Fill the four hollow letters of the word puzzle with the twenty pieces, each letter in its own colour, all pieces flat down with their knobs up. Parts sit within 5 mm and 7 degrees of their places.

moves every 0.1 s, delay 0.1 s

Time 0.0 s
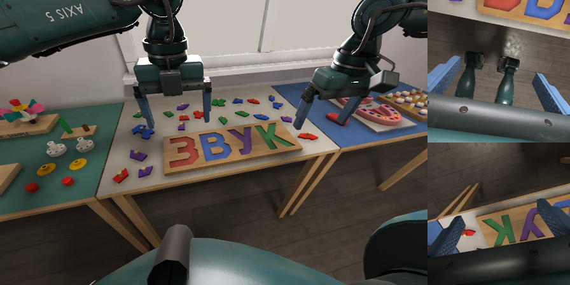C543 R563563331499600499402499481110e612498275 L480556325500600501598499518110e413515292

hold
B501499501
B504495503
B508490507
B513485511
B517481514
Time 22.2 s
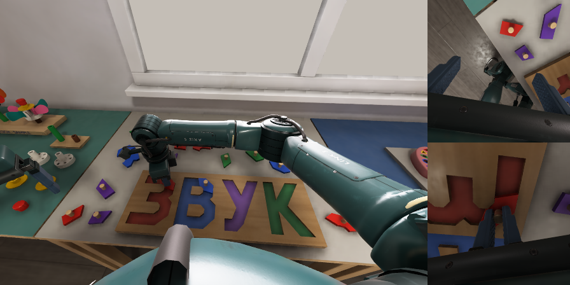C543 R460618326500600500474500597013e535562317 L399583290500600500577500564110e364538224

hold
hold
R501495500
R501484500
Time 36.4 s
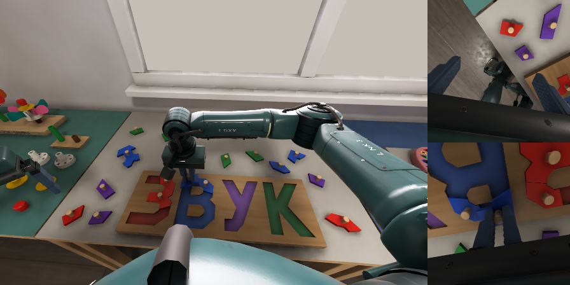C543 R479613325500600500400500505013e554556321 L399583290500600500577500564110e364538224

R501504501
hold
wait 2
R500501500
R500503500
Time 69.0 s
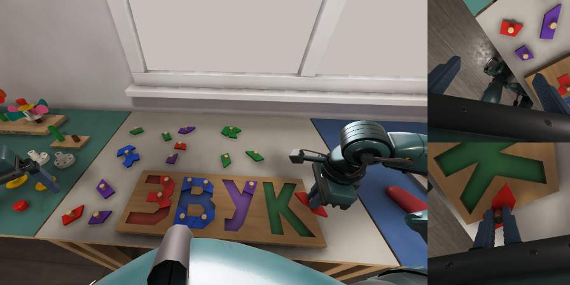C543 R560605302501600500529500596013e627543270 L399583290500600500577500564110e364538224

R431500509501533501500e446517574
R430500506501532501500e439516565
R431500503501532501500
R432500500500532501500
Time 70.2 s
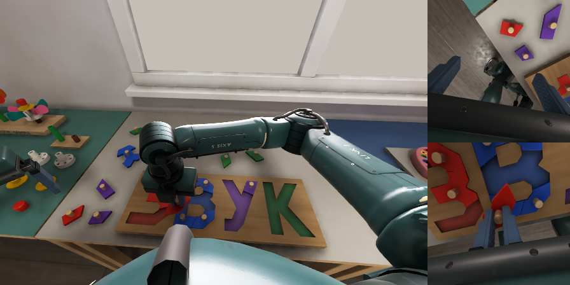C543 R472606301501600499599499484013e543559320 L399583290500600500577500564110e364538224

R473514495500513501500
R488516498500506501500
R497514500
R500510500
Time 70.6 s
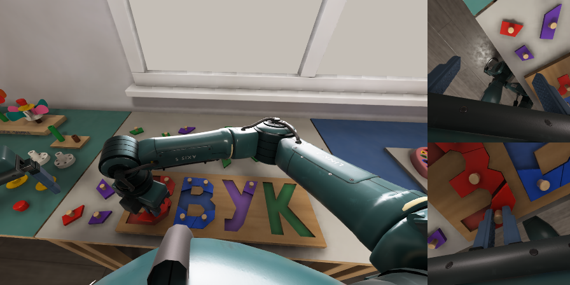C543 R458611298501600499593499463013e531563316 L399583290500600500577500564110e364538224

R500506500
hold
hold
hold
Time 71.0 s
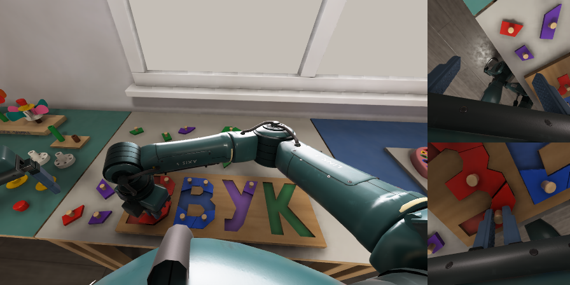C543 R458614298500600499593499463013e531564316 L399583290500600500577500564110e364538224

R500501500
R500503500500499500500
R500505500
R500506500
R500507500
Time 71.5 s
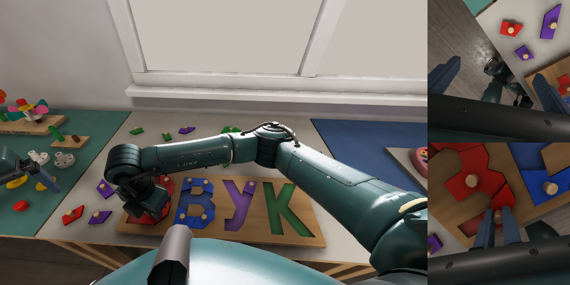C543 R458616298500600499593499464013e531564315 L399583290500600500577500564110e364538224

R500507500
R500505500
hold
hold
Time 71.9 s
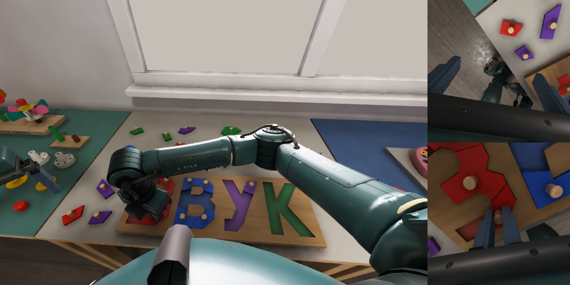C543 R458618298500600499593500464013e531566315 L399583290500600500577500564110e364538224

R500501500500500500511 L500500500500500500460
L500500500500500500460
L500500500500500500460
L499500500500500500460
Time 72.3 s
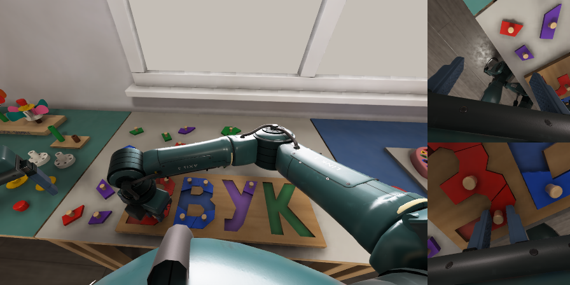C543 R458618298500600499593500464023e531566315 L399583290500600500577500564096e364538224

L500500500500500500460
L500500500500499500460
L500500500500500500460
L500500500500500500460
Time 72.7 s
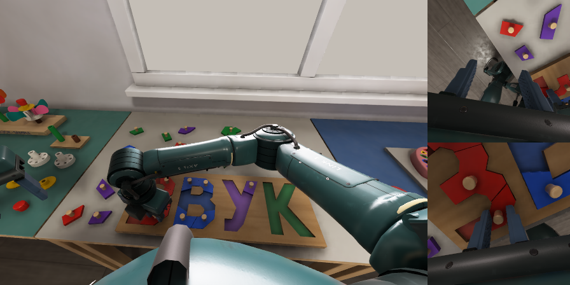C543 R458618298500600499593500464023e531566315 L399583290500600500577500564060e364538224

hold
hold
hold
hold
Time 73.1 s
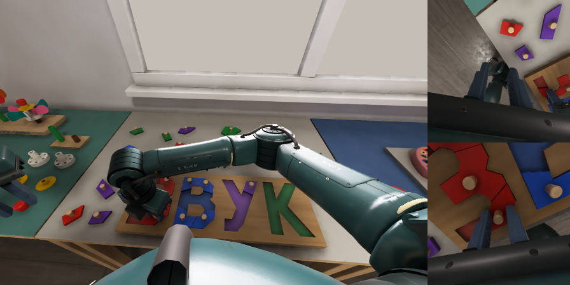C543 R458618298500600499593500464023e531566315 L399583290500600500577500564025e364538224

R500498500 L499501501
R500488500 L499504501
R503478501 L499507502499499500500
R513476503 L499513504500498500500
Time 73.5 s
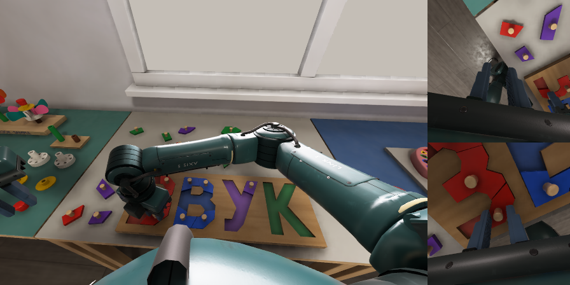C543 R458615298500600499593500464024e531565315 L399584290500600500577500564024e364538224

R525481506 L498518507500497500500
R540488509 L497523508500496500500
R553494511 L497526509500495500500
R560498513 L497529510500495500500
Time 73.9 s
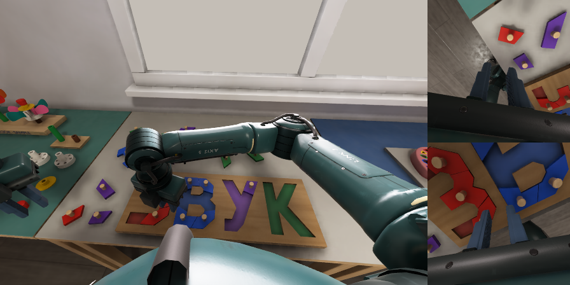C543 R472608301500600499593500464024e541561319 L398593293500600500573500568024e364539226

R560499513 L497529510500496500500
R561492513 L496529510500495500500
R561484513 L496527509501495500500
R561480514 L497524509501496500500
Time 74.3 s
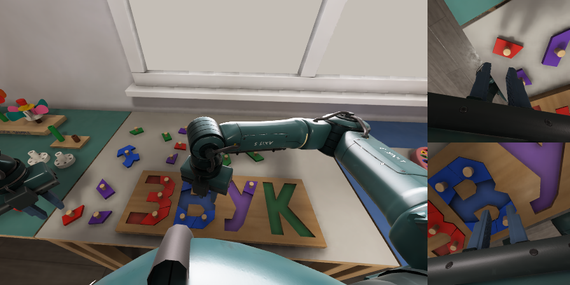C543 R498605306500600499593500464024e568560319 L397605298500600499568500573024e364541230

R561479514e561479479 L497521507500496500500
R561479514 L498515505
R562478514 L499510503
R561480513
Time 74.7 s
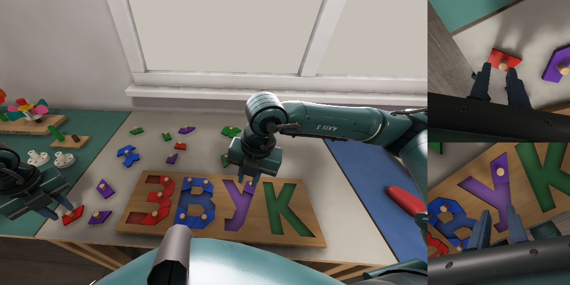C543 R524596312499600499593500464024e596552310 L396613300500600499565500576024e364543233

R561481513 L500501500
R562483513
R560485513
R555487512
